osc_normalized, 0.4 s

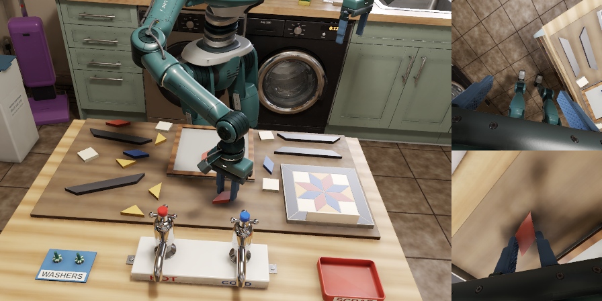R 485 -447 841, 0 -1 -100, -98 -21 0, 30. L 416 148 1110, 0 0 -100, 0 -100 0, 110. Base. Camera 981 -984 1546, -54 57 -61, 69 72 5

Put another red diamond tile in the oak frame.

[-0.273, 0.222, 0.098, 0.012, -0.002, 0.211, 0.52, 0.000, 0.000, 0.000, 0.000, 0.000, 0.000, -1.00, 0.000, 0.000, 0.000]
